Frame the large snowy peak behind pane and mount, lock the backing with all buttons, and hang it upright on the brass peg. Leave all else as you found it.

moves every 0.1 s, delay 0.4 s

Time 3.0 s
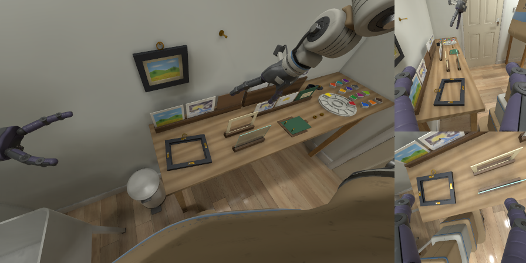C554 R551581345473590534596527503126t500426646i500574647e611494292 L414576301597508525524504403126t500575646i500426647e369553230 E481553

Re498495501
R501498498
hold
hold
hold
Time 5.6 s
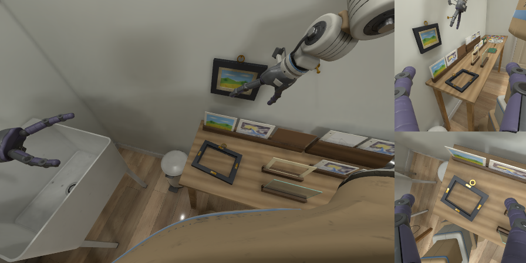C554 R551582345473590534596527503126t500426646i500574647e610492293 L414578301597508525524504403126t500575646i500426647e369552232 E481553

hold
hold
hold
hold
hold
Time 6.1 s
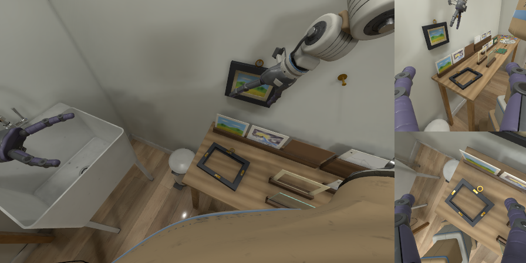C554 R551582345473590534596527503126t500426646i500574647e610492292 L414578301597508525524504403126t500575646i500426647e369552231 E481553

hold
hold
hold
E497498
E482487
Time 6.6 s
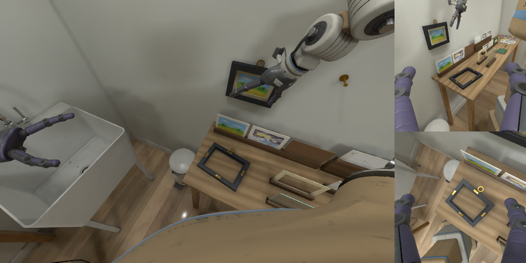C554 R551582345473590534596527503126t500426646i500574647e610492292 L414578301597508524524504403126t500575646i500426647e369552231 E481553

E462472
E450463
E457468
hold
hold
hold
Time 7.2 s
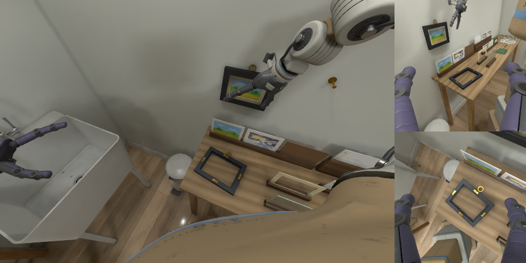C551 R543583347471590532596527510126t500426646i500574647e606493299 L410579294595508531531504405126t500575646i500426647e369553222 E477550

hold
hold
hold
R502500498499501500500t500501500i500499500 L503499499
R504505495496506502500t500512500i500488500 L506502500501501501500
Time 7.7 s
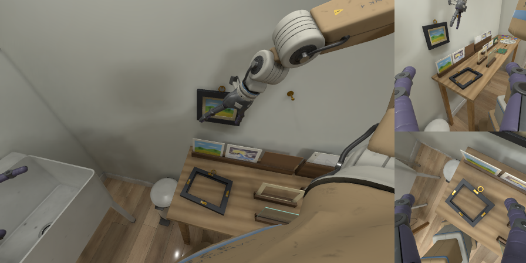C544 R525586350466590528593527524126t500426646i500574647e594496312 L401582278589508545544504411126t500575646i500426647e372556201 E469543

R507510492491511503500 L510505502503502502500
R510517488485518505500t500511499i500489499 L512506503504503503500
R513522485481525506500t500507499i500490499 L513506503503503504500
R515525482477530507500t500506500i500489500 L516509504505503505500
R516524482476532507500t500505500i500488500 L520512505506504505500
R517522483476533506500t500506500i500488500 L522513505507505505500
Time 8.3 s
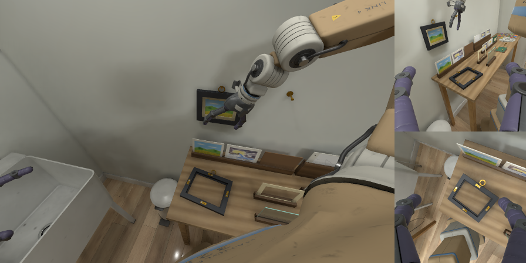C544 R526589348467591523594532510109t500437646i500563647e595497313 L403584279590508543542508410126t500575646i500426647e372557201 E469543

R516520484477534505500t500507500i500488500 L522514505507505506500
R515517485478534505500t500508500i500488500 L525516505508506506500
R516515487478533504500t500508500i500488500 L527518505509506507500
R516514488478534503500t500508500i500488500 L529520505510506507500
R516513489479535503500t500508500i500488500 L529520505510506507500
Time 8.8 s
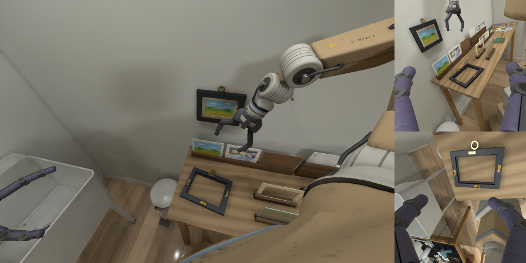C544 R534603338462593503575532442084t500446646i500547647e604509315 L413591282592512537534521408126t500575646i500426647e373560205 E469543

R517513490479535503500t500508500i500488500 L528520505510506507500
R517512490478534503500t500511500i500490500e513509486 L529519504510506507500
R518512490478535502500t500512500i500495500e507487488 L530520503511506507500
R519512490479534502500t500512500i500497500 L528520502510505507500
R519512491478535502500t500511500i500498500 L528520502511505507500
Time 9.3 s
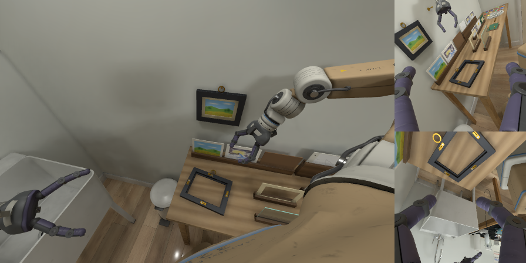C544 R542612332453588492519502402054t500458646i500529647e617526310 L427602285594518528519541411126t500575646i500426647e376564211 E469543

R520511491478536502500t500507498i500486496 L529520502511505507500
R520511491478535502500t500504500i500499500 L529520502511505506500
R521512491479534503500t500509497i500487495 L528519501511504506500
R521512490478534503500t500501501i500506502 L528520501512504507500
R522512489478535502500 L529520500512504507500
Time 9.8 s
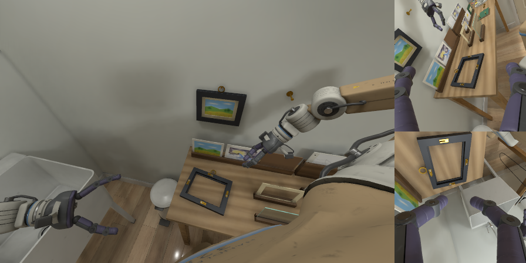C544 R551619328443582491457461419029t500476646i500521647e621524303 L444614288594525522503560420126t500575646i500426647e381570217 E469543

R523513488478535502500 L529520500511504507500
R523513486477534503500 L529520500512504507500
R523513484477534503500 L528519500512503508500
R524514482476534503500 L528519499512503508500
R524514480476534504500 L528519499512503508500e512508508
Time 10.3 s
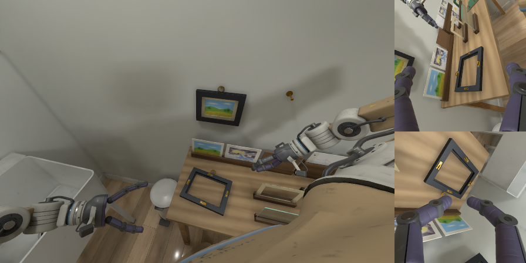C544 R563626324436576499425436483022t500479646i500519646e623522299 L460626289593532520488575435126t500575646i500426647e386576222 E469543

R523514479476534504500 L527519499511502507500e513508508
R523513477476533503500 L524517498510501507500
R522513474476532504500 L520514498509501507500
R521513471475533504500 L519514498508501507500
R519513470475532504500 L517513498508501506500
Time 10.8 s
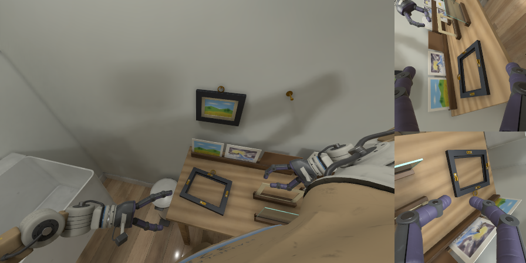C544 R576635315433573508443442558025t500479646i500521647e625525297 L475638290589540522473585455126t500575646i500426647e393582227 E469543

R517511469476529504500 L514510498507501505500
R514509473480524504500 L509507498504500504500
R510506478484519503500 L508505498503500503500
R506504485489513502500 L507504499504500503500
R503501492495507501500 L504503499
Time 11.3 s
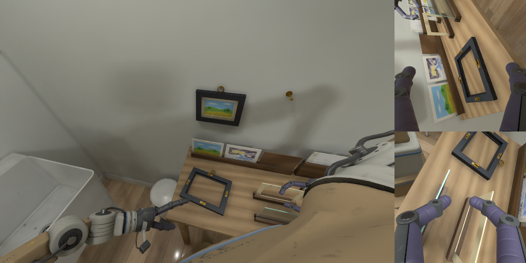C544 R587643301434574514496478597025t500479646i500521647e626533297 L486646290584547527461587470126t500575646i500426647e399586229 E469543

R501499496
L500499498
hold
hold
hold
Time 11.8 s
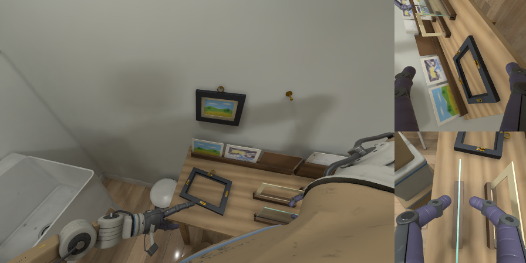C544 R592645293435574515522500597025t500479646i500521647e626541298 L490650290582549529457587475126t500575646i500426647e402589229 E469543

L499498498
R499498498 L499498497
hold
R500498498
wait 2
R500508499t500505500i500494500
R501517498
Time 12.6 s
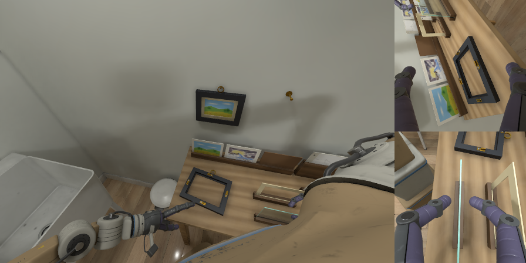C544 R592645293435574515522500598025t500479646i500521647e626541298 L490649289582549529457587474126t500575646i500426647e401589229 E469543

R501519498t500505500
R501517498t500503499i500495498
R500510498t500509497i500486495
Rt500501500i500499500
Ri500503501
R500498499t500501502i500500503
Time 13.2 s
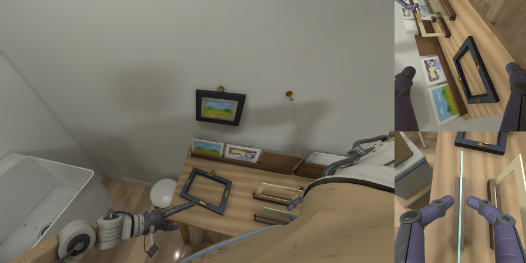C544 R592651292434574515522500598016t500483646i500516647e625549299 L490649289582549529457587474126t500575646i500426647e401589229 E469543

Ri500498501
Rt500504500i500496500
Rt500505500i500494500
R500497499t500505500
R500490499t500503500i500498500
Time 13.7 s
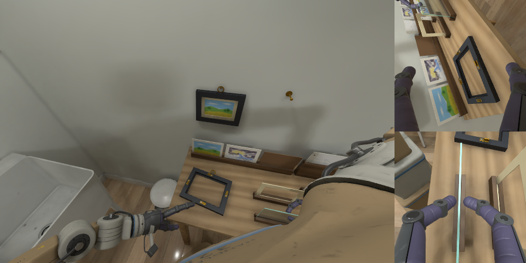C544 R592654292435574515522500597009t500486646i500512646e624552300 L490649289582549529457587474126t500575646i500426647e401589229 E469543

R499482498t500507496i500488494
R499475498t500515491i500477486
R499471499t500520488i500469480e502469500
R494474502500500500500i500471482e499472503
R485480505501500500500t500520489i500471481e498478501
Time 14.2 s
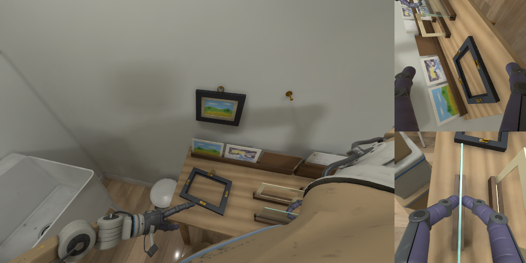C544 R592653292435574515522500597000t500492647i500508648e624550299 L490649289582549529457587474126t500575646i500426647e401589229 E469543

R471487512502502499500
R459494518503504498500
R453497520504504498500
R450498522504504498500
R450498522504504498500
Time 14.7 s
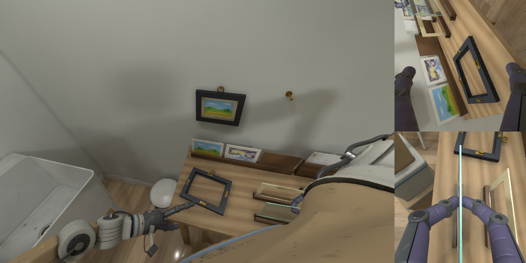C544 R589640294435575516523499597000t500493645i500506646e625535299 L490649290582549529457587474126t500575646i500426647e401589229 E469543

R451498522504504498500
R451498524504505498500
R453498525504505498500
R454499528504504498500
R456501531504504498500
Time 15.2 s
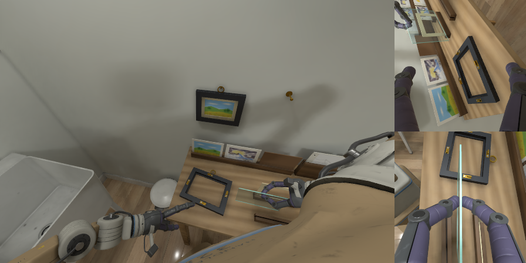C544 R564639306440576526530491595000t500493645i500506646e625535300 L490649289582549529457587474126t500575646i500426647e402589229 E469543

R457501534504504498500
R459501534504504498500
R462503532504504498500
R467506527503503498500e473526518
R480512515502502499500e479519512 L500498498
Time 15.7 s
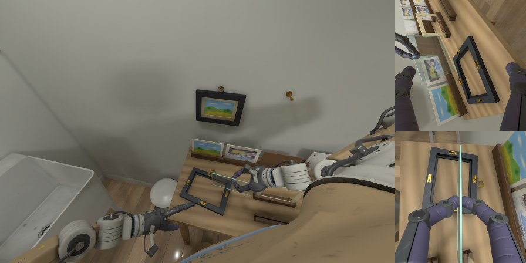C544 R538640322445576536537483591000t500493645i500506646e621552305 L490649289582549529457587474126t500575646i500426647e402589229 E469543

R493515504
R500509498
R501502497
hold
hold
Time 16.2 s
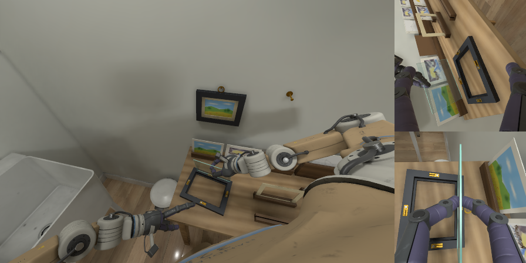C545 R520644338450575543542477588000t500493645i500506646e609567313 L490649289582549529457587474126t500575646i500426647e402589228 E469543

R499500499501499501500
R499501500502498503500
R500505500501499503500
R501508500
R500508500
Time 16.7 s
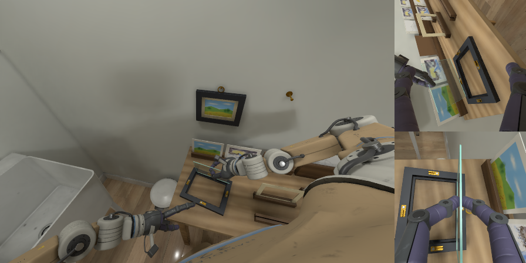C544 R520647338450575544542477588000t500493645i500506646e608569313 L490649289582549529457587474126t500575646i500426647e402589229 E469543

R500507500
R500503500
R499499501
R497498502
R496499502
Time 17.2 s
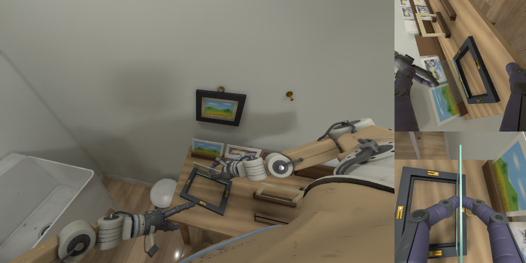C544 R520651339447573544541477588000t500493645i500506646e608571312 L490649289582549529457587474126t500575646i500426647e402589229 E469543

R498501500501499501500
R502504498501499503500
R504506497501499503500
R504505497502499503500t500515492i500477487
Rt500505498i500492497
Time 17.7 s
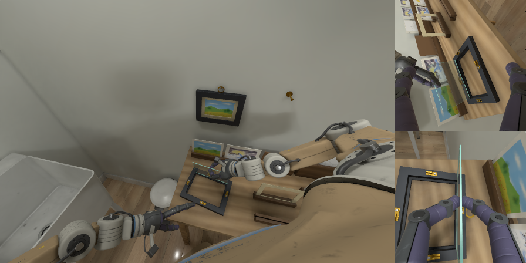C544 R519652340447573544541477588000t500493645i500506646e607572312 L490649289582549529457587474126t500575646i500426647e402589229 E469543

R500500498t500499500i500501500
Rt500497500i500503500
Rt500495500i500505500
Rt500494500i500506500
R500498499
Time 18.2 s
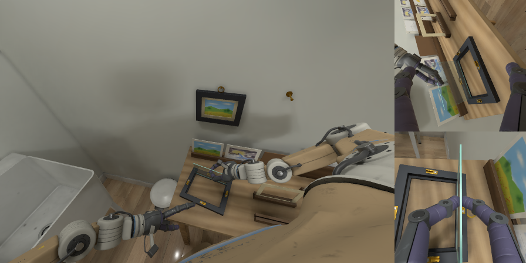C544 R520655340443569544541477588000t500493645i500507646e607573311 L490649289582549529457587474126t500575646i500426647e402589229 E469543

Ri500503500
R498499498t500494500i500506500
R491501493t500484500i500517500
R484504487
R482509481
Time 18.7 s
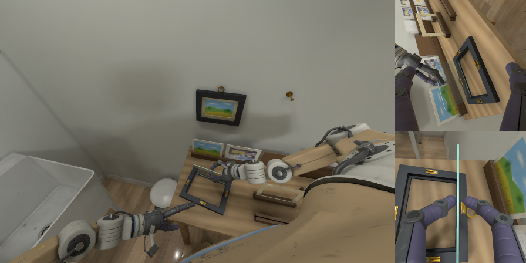C544 R520655340443569544541477588011t500486646i500513647e607573311 L490649289582549529457587474126t500575646i500426647e402589229 E469543

R485514478i500505500
R488519477
R491521479
R493522482
R495522485e487517493 L500499499
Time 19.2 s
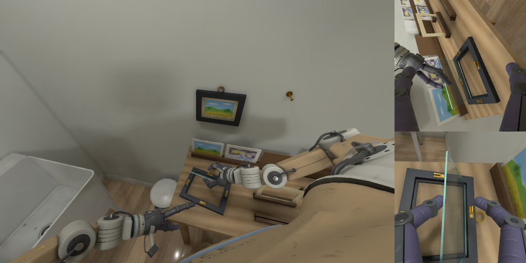C544 R515658335443569544541477588042t500470646i500529647e604579310 L490649289582549529457587474126t500575646i500426647e402589229 E469543

R497520490e488513495
R498516495e490510496
R497509492
R495504487
R495502487
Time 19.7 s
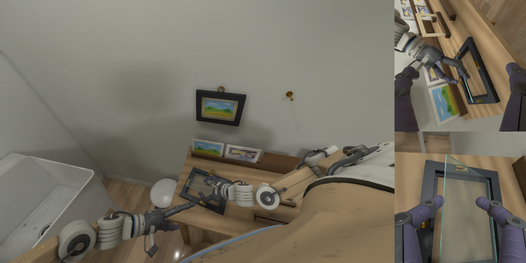C544 R510670325443569544541477588045t500469646i500530647e597590305 L490649289582549529457587474126t500575646i500426647e402589229 E469543

R496502490
R499501498
R503500506
R505499510
R504498509
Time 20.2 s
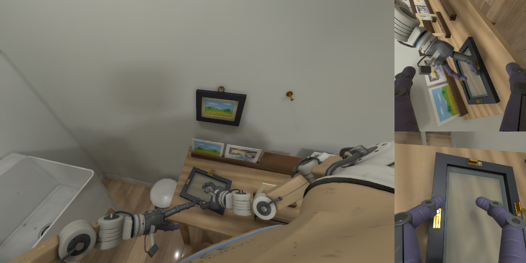C544 R508676321443569544541477588045t500469646i500530647e594595301 L490649289582549529457587474126t500575646i500426647e402589229 E469543

R502492504
R499485498
R498478494
R498476493
R498484495
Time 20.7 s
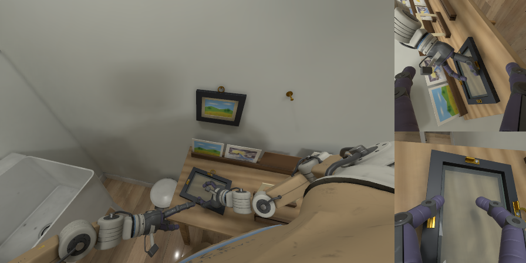C544 R509676324443569544541477588045t500469646i500530647e594594302 L490649289582549529457587474126t500575646i500426647e402589229 E469543

R499494498
hold
hold
R509492497499499500500t500509500i500495500
R520485496
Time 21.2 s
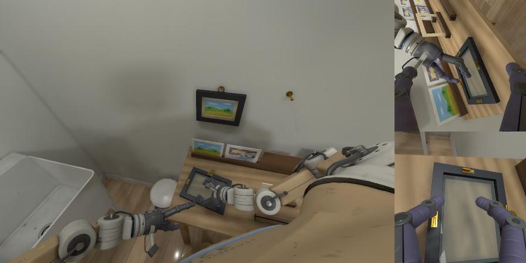C544 R509667322443569544541477588044t500469646i500530647e597591304 L490649289582549529457587474126t500575646i500426647e402589229 E469543

R531478495498498501500t500504500i500495500e527469507
R539472495496497501500t500503500i500495500
R544470495496496501500t500500501i500499500
R546470494496496501500t500506499i500492498
R549472494496496501500t500501500i500497500
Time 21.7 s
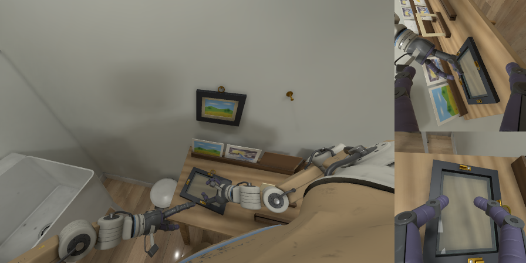C544 R515663321442570542540479589033t500477646i500527647e602587304 L490649289582549529457587474126t500575646i500426647e402589229 E469543

R551476494496496500500t500508498i500488497
R553481495496496500500t500499501i500501501
R554487496496496501500i500502501
R555492497496496501500t500496501
R557496497496496501500
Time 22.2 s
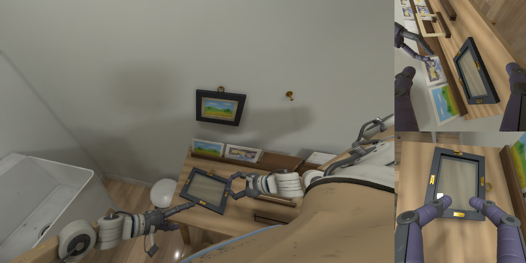C544 R540648319439572533534486593024t500480646i500520646e619560305 L490649289582549529457587475126t500575646i500426647e402589229 E469543

R557500498496497501500
R554502498496497500500
R553502497497497500500
R547501497497497500500
R537500497498498500500
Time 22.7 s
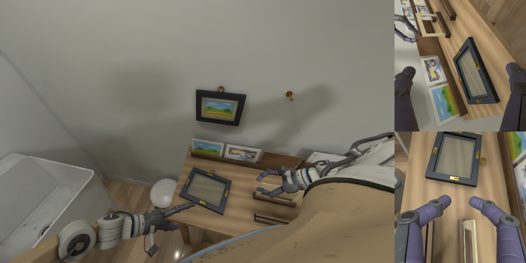C544 R570643318436573523527494596025t500479646i500521647e624537301 L490649289582549529457587474126t500575646i500426647e402589229 E469543

R525500498499499500500
R512500498499499500500
hold
hold
hold
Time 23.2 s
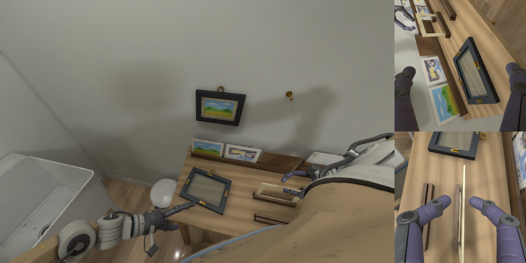C544 R595645317435574515522499597026t500478646i500521647e624537300 L490649289582549529457587474126t500575646i500426647e401589229 E469543

R500508500t500505500i500495500
R501518501499500500500
R501520501498500501500t500505500i500495500
R500517501t500504499i500495498
R500509500t500510496i500485494
R499502499t500505500i500495500
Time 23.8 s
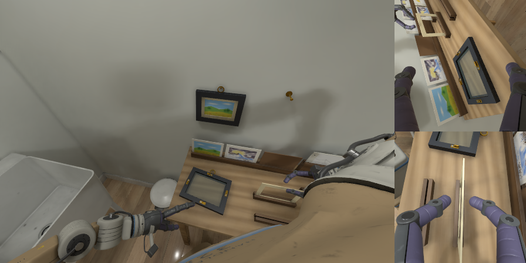C544 R598647317435574514522500598024t500479646i500520647e625540300 L490649289582549529457587474126t500575646i500426647e401589229 E469543

R499499498
Rt500498501i500503502
Rt500509496i500487494
Rt500517492i500475487
Rt500500501i500501501
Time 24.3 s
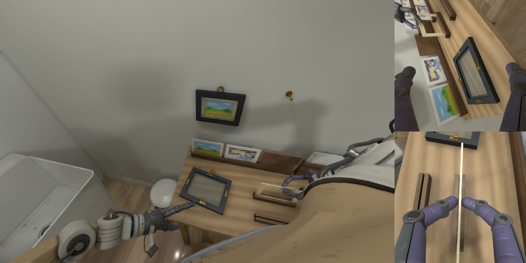C544 R598654318434574513522503598001t500490644i500508644e624549301 L490649289582549529457587474126t500575646i500426647e401589229 E469543

Rt500503499i500494498
Rt500511494i500483491
R500497499t500518490i500474484
R500490499i500475485
R499482499t500517491i500475485
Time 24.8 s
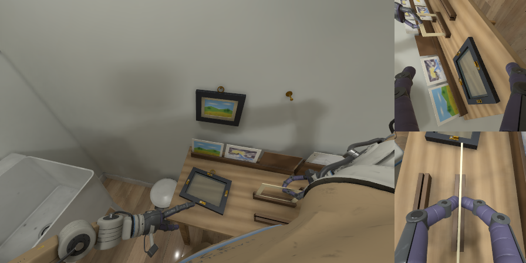C544 R598655318434574513522502598000t500492645i500507645e624549301 L490649289582549529457587474126t500575646i500426647e401589229 E469543

R499475498
R498472498
R492474500500501500500
R482479504501502499500
R466489508503503499500
